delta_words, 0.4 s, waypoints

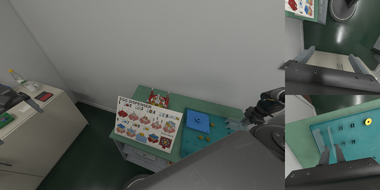R 708 665 356, 0 100 0, -34 0 -94, 20. L -403 316 166, 0 100 0, -39 0 -92, 110. Base. Camera 776, 0 73 69, 100 0 0

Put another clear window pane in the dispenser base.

R down 51 tipaway 0 L right 0 B500500500
